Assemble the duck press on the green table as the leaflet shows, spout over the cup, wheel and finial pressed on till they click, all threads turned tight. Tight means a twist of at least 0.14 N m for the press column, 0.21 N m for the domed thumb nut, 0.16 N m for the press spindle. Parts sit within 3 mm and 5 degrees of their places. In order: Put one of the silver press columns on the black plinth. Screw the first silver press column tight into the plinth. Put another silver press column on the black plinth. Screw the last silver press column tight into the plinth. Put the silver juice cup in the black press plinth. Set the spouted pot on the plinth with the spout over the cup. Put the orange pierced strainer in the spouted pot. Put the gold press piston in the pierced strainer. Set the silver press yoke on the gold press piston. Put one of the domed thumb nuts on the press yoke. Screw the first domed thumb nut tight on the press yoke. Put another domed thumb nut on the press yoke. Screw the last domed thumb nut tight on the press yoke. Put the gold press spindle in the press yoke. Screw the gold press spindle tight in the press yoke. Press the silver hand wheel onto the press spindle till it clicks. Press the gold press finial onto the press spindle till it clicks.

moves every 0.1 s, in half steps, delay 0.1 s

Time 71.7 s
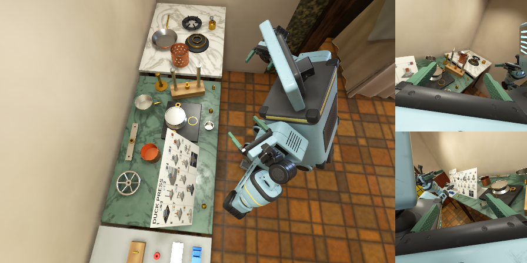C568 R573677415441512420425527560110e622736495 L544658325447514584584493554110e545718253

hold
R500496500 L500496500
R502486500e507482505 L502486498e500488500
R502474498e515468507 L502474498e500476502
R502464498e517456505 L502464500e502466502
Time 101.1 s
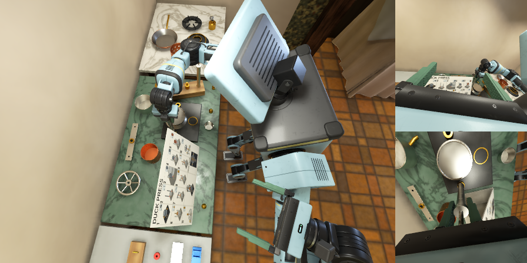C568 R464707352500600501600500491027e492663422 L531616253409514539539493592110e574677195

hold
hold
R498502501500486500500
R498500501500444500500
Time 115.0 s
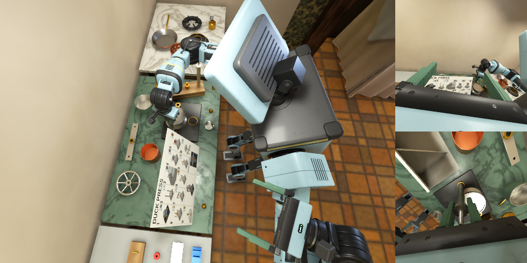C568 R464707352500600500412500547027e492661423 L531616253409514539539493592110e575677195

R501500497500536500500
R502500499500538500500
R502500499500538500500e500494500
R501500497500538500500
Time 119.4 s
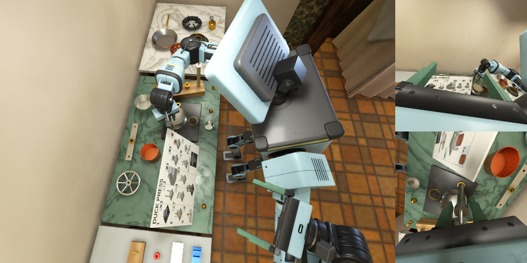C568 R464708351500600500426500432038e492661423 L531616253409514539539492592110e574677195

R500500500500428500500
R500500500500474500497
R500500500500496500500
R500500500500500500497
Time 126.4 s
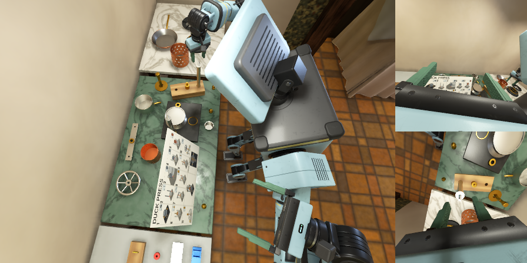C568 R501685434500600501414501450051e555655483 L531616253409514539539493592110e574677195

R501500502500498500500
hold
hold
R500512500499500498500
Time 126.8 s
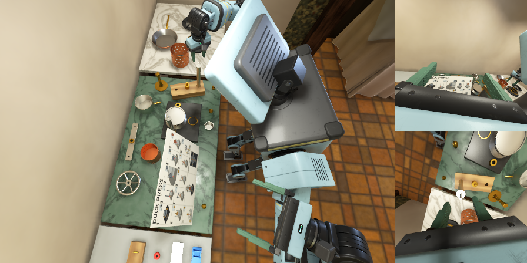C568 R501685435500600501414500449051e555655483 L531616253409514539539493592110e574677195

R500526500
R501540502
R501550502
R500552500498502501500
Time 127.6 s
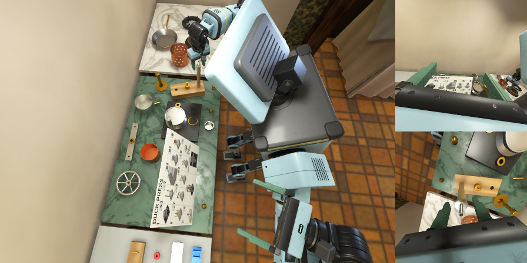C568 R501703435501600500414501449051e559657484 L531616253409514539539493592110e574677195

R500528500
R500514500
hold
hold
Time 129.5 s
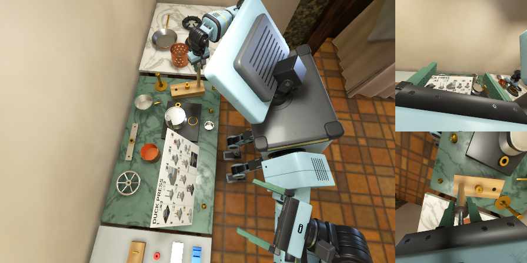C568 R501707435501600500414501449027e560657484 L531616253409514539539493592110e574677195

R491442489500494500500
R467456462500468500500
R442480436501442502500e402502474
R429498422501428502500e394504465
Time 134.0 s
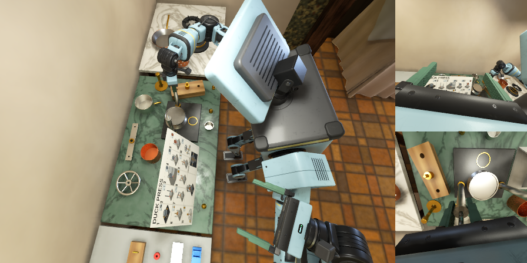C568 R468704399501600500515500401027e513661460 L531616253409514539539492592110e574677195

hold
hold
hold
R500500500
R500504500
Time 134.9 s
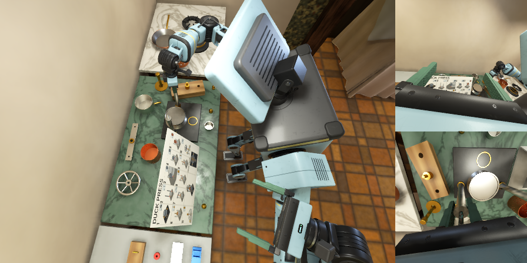C568 R469707399501600500515500401027e514662460 L531616253409514539539493592110e574677195

R500506500
R502498499
hold
hold
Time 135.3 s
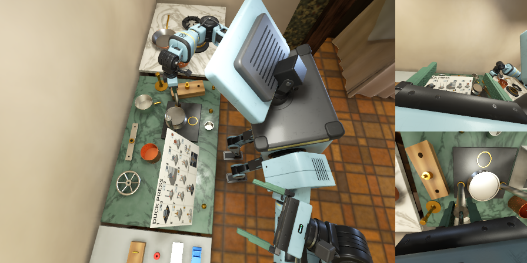C568 R469707399501600500515500401027e514662460 L531616253409514539539492592110e574677195

hold
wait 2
R502498499500546500507
R502498499499594498500
R502498499499608498500
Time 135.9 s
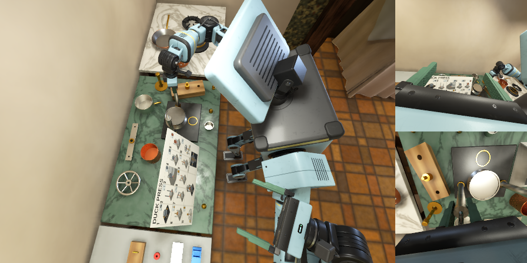C568 R469707399500600500501500400027e514662460 L531616253409514539539492592110e574677195

R502498499500610500500
R502498499500610500500e500496500
R502498499500610500500
R502498499502610499500
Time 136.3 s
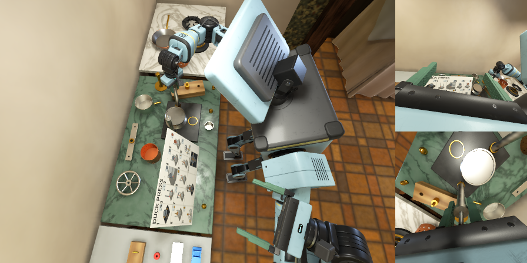C568 R469707399500600500420500440028e514663461 L531616253409514539539493592110e574677195

R502498499501610497500
R502498499499610498500
R502498499500610500500e500496500
R502498499502608499500
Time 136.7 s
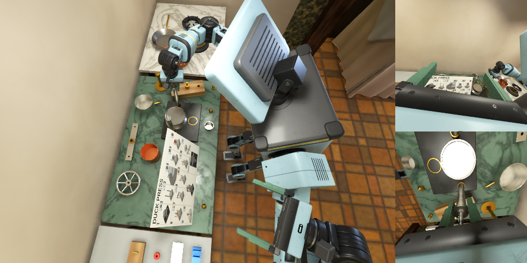C568 R469707399500600500402501519028e514663461 L531616253409514539539493592110e574677195

R502498499501608497500
R502498499499610498500
R502498499500610500500
R502498499500610500500e500496500
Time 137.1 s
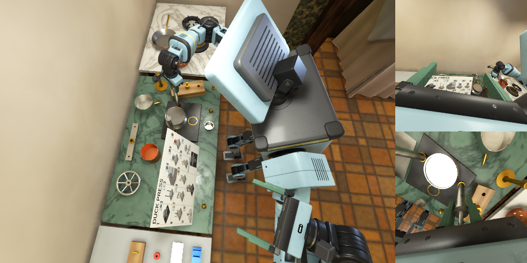C568 R469707399501600500447501585028e514663460 L531616253409514539539493592110e574677195

R502498499499610498500
R502498499499610498500
R502498499501608497500
R502498499502610499500e500496500
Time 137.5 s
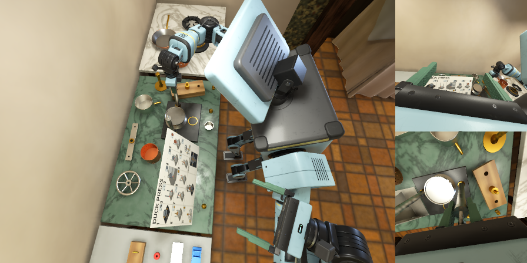C568 R469707399501600499527500596028e514663460 L531616253409514539539493592110e574677195

R500498500502606499500
R500498500500580500500
R502498499500552500500
R502496499500538500500
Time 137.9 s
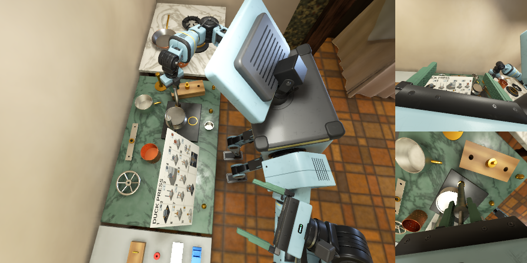C568 R469707399500600500581500558028e514663460 L531616253409514539539492592110e574677195

R502496499500536500500
R502496499500536500500
R502496499499540498500
R502498499499566498500
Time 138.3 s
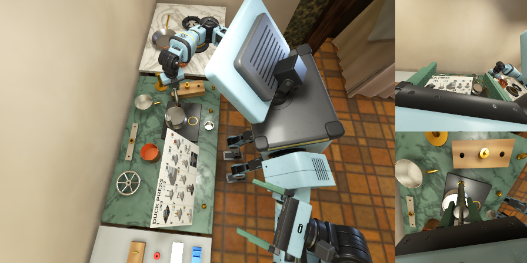C568 R469707399500600500594500533028e514664460 L531616253409514539539492592110e574677195

R502498499502586499500e497494499
R502498499502560499500
R502496499500522500500
hold
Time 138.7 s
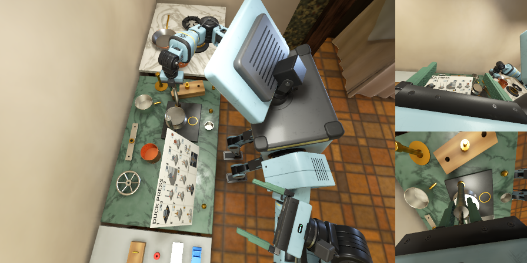C568 R469707399500600500599500487028e514663460 L531616253409514539539493592110e574677195

hold
R502500499500500500511
hold
hold
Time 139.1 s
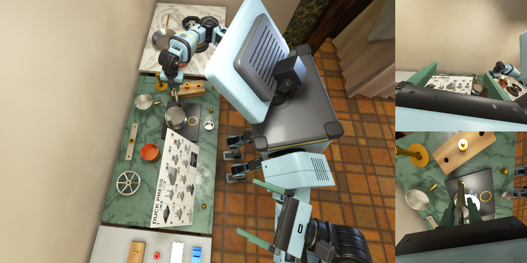C568 R469707399500600500599500486033e514663460 L531616253409514539539493592110e574677195

hold
R498500501500492500500
R498500501500452500500
R500500500500408500500
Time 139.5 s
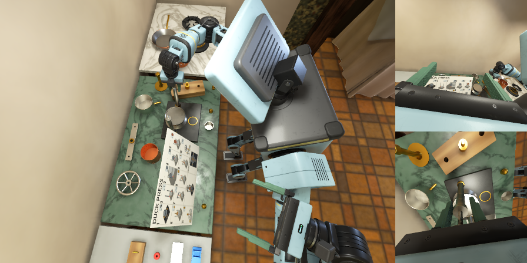C568 R469707399500600500600500493039e514663460 L531616253409514539539493592110e574677195

R500500500500390500500
R500500500500386500500
R500500500500384500500e500494500
R500500500498386501500
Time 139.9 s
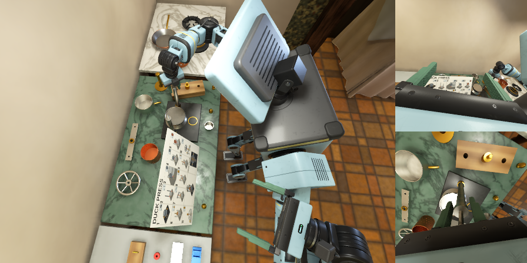C568 R469707399501600500572499569039e513663460 L531616253409514539539492592110e574677195

R500500500498388501500
R500502500501386502500
R500500500501384502500
R500500500500386500500e501494502
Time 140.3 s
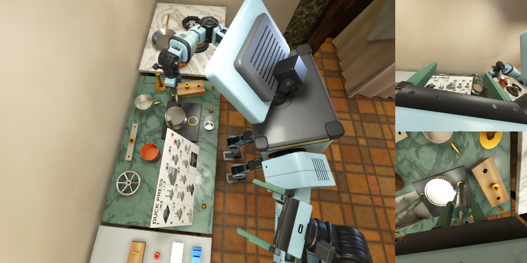C568 R469707399501600500505500600039e513663460 L531616253409514539539492592110e574677195

R500500500498386501500
R500498500498386501500
R500498500500386500500
R500500500500386500500
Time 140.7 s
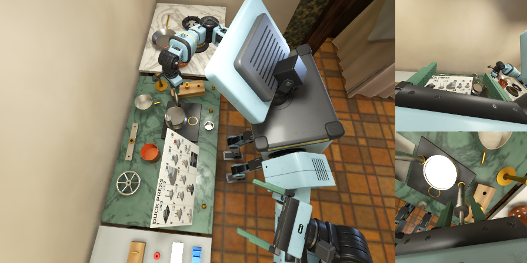C568 R469707399501600500427501569039e514663460 L531616253409514539539492592110e574677195

R500502500500386500500e501496502
R500500500498386501500
R500498500498386501500
R500500500500388500500
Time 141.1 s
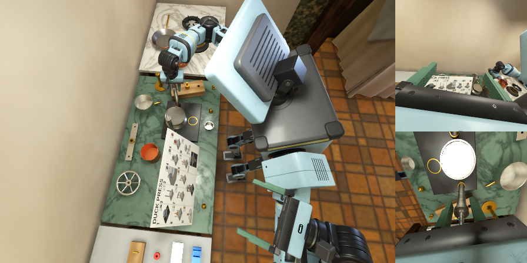C568 R469707399501600500401501489039e514663460 L531616253409514539539493592110e574677195

R500500500501386502500
R500500500498386501500e501494502
R500500500500386500500
R500500500501388502500
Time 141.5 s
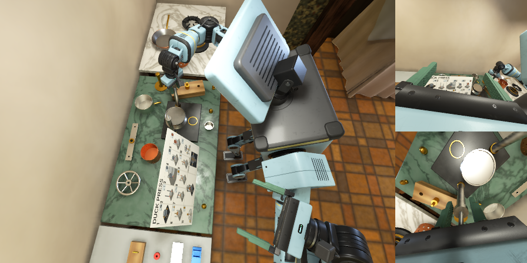C568 R469707399501600500444500417039e514663460 L531616253409514539539493592110e574677195

R500500500500386500500
R500500500500386500500
R500500500498386501500e499496498
R500500500498394501497
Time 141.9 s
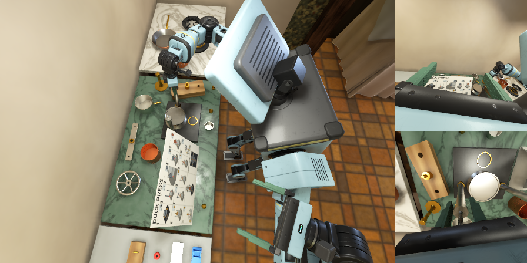C568 R469707399501600500526500403039e513663460 L531616253409514539539493592110e574677195

R498500501500434500500
R500500500500476500500
hold
R500500500500500500497
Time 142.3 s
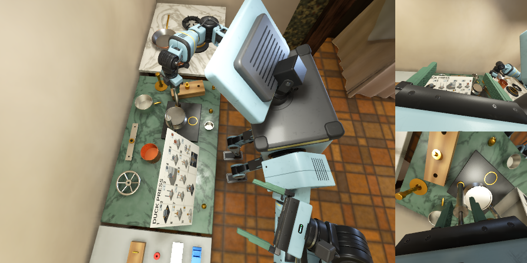C568 R469707399501600499570499429036e514663460 L531616253409514539539492592110e574677195

R500500500500502500497
hold
R500500500500500500497
hold
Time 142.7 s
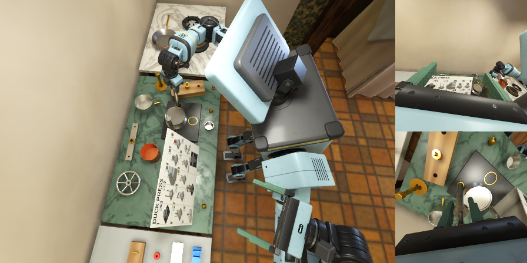C568 R469707399501600499570499429033e514663460 L531616253409514539539492592110e574677195

R500500500500500500497
hold
R500500500500500500497
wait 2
R500500500500508500500
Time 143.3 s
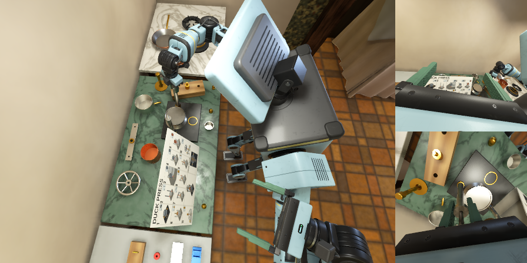C568 R469707399501600500570499429028e514663460 L531616253409514539539493592110e574677195

R502500499500548500500
R502500499502590499500
R500500500502608499500e500496500
R500500500500612500500
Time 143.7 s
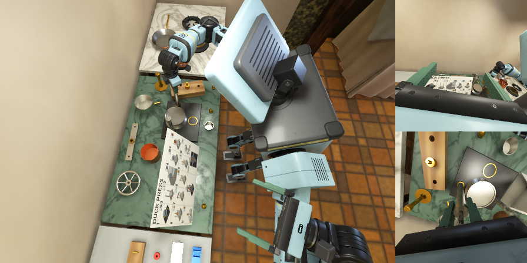C568 R469707399501600500541499409028e514663460 L531616253409514539539493592110e574677195

R502500499500612500500
R502500499500612500500
R502500499499612498500
R502500499499614498500e500496500
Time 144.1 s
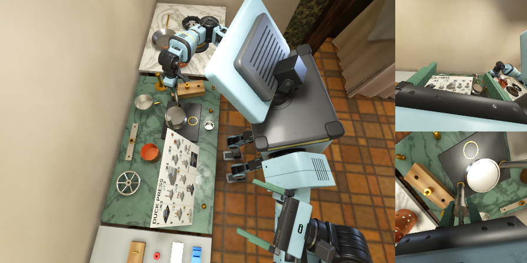C568 R469707399500600500449500414028e514663460 L531616253409514539539492592110e574677195

R502500499502612499500
R502500499502612499500
R501500497499612498500
R501500497499612498500
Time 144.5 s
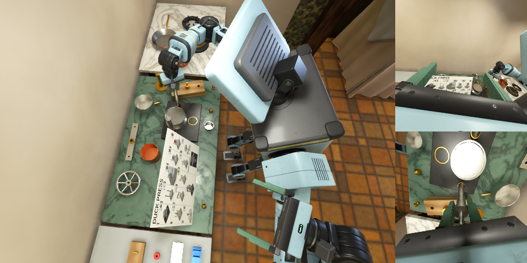C568 R469707399500600500402500482028e514663460 L531616253409514539539493592110e574677195

R502500499502614499500e501496502
R500500500502614499500
R500500500499612498500
R501500497499612498500
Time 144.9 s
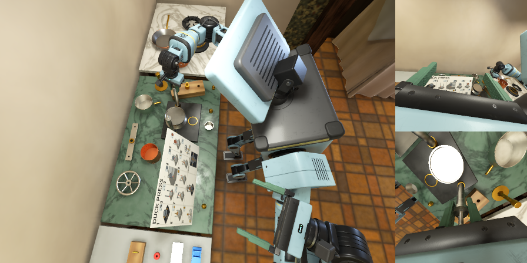C568 R469707399500600500415500553028e514663460 L531616253409514539539493592110e574677195

R501500497502612499500
R500500500502612499500
R500500500500612500500e501496502
R500500500500614500500
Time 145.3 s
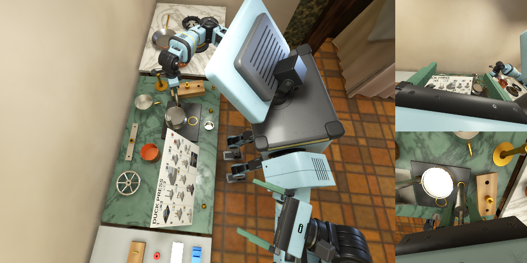C568 R469707399501600500495500600028e514663460 L531616253409514539539493592110e574677195

R499500498499614498500
R500500500499614498500
R502500499500612500500
R500500500502612499500e500496500
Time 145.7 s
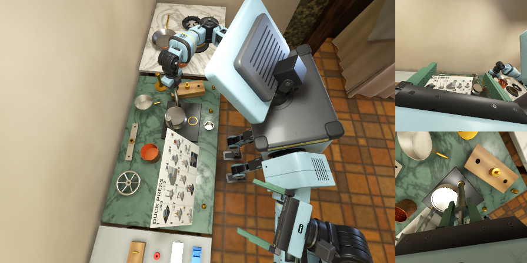C568 R469707399500600500572500569028e514664460 L531616253409514539539493592110e574677195

R500500500501612497500
R502500499499614498500
R502500499500612500500
R500500500502578499500
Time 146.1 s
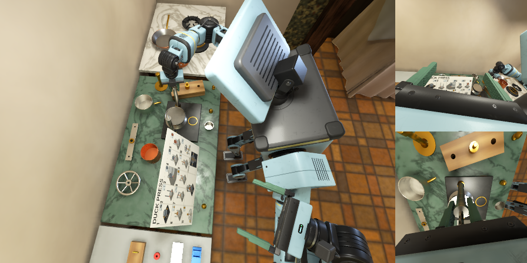C568 R469707399500600499600500491028e514664460 L531616253409514539539492592110e574677195

R500500500502532499500
hold
hold
R502500499500500500511
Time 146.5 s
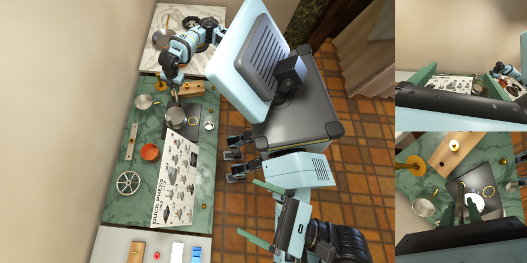C568 R469707399500600500594500467028e514664460 L531616253409514539539492592110e574677195

hold
hold
hold
R498500501499486498500
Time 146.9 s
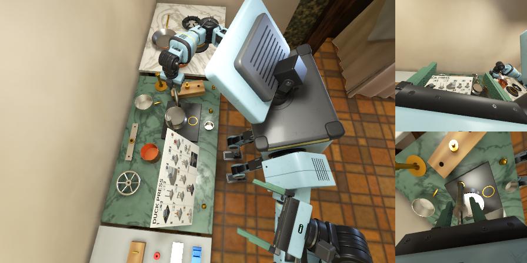C568 R469707399500600500594500466039e514664460 L531616253409514539539492592110e574677195

R499500498500442500500e501494502
R499500498498404501500
R500498500498390501500
R501500502500388500500
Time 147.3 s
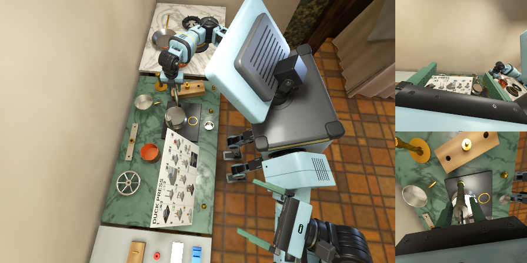C568 R469707399501600500600499506039e514663460 L531616253409514539539493592110e574677195

R500500500501388502500
R499500498499388503500e501494502
R500500500500388500500
R501498502500388500500
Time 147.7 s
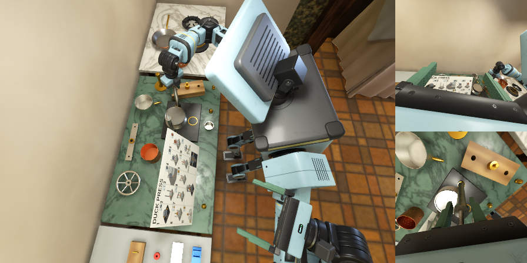C568 R469707399500600500553500585039e513663460 L531616253409514539539492592110e574677195

R500500500500386500500
R500500500498386501500
R500500500498388501500e501496502
R500500500499388503500
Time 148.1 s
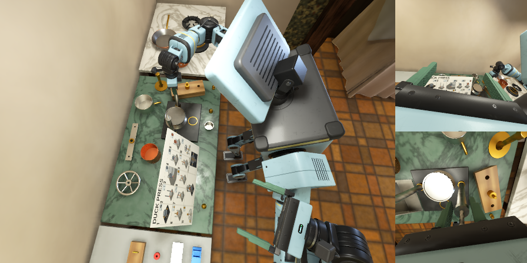C568 R469707399501600499471501596039e514663460 L531616253409514539539493592110e574677195

R500500500501388502500
R500500500500388500500
R500500500500388500500
R500500500500386500500e501494502
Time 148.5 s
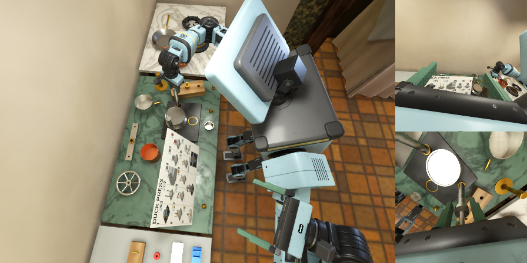C568 R469707399501600500414501551039e513663460 L531616253409514539539493592110e574677195

R500500500498388501500
R500500500498388501500
R500500500500388500500
R500500500501388502500
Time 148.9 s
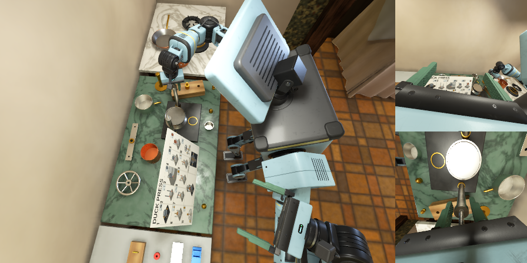C568 R469707399501600499405501468039e514663460 L531616253409514539539493592110e574677195

R500500500500388500500e501494502
R500500500500386500500
R498500501498388501500
R500502500498388501500
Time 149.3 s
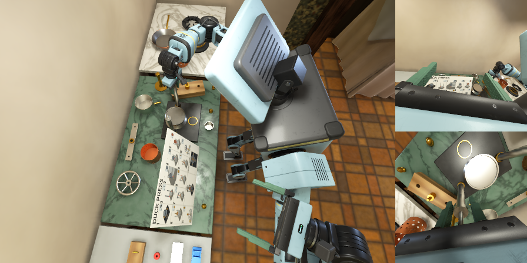C568 R469707399501600500472500404039e514663460 L531616253409514539539492592110e574677195

R500500500500388500500
R500500500501388502500e500494500
R500500500501392502497
R500498500500430500500
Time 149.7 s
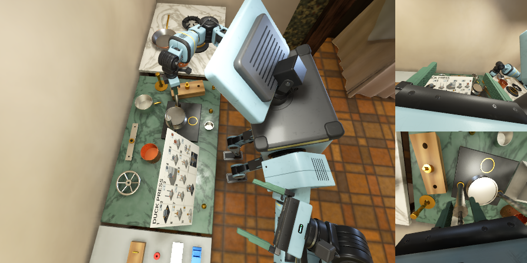C568 R469707399501600500544499410039e514663460 L531616253409514539539493592110e574677195

R500500500500474500497
R500500500500496500497
hold
R500500500500500500497
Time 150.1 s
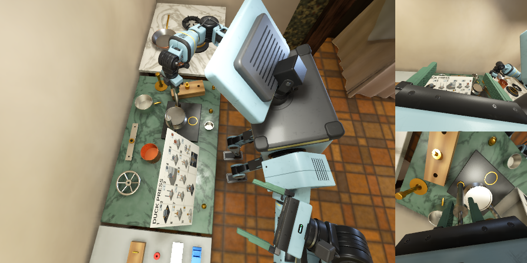C568 R469707399501600500570499429033e514662460 L531616253409514539539492592110e574677195

hold
R500500500500500500497
hold
R502500499500500500497
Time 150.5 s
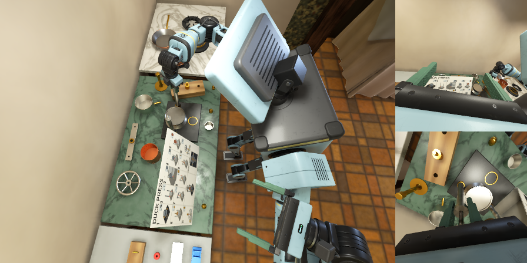C568 R469707399501600500570500429027e514662460 L531616253409514539539493592110e574677195

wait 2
R502500499500506500500
R502500499500544500500
R502500499500586500500
R502500499500608500500
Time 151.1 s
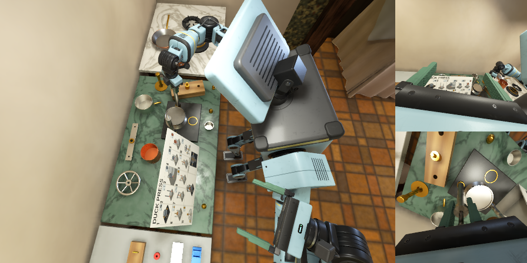C568 R469707399500600500552500415027e514663460 L531616253409514539539493592110e574677195

R502500499499614498500e500496500
R502500499499614498500
R501500497500614500500
R501500497500614500500
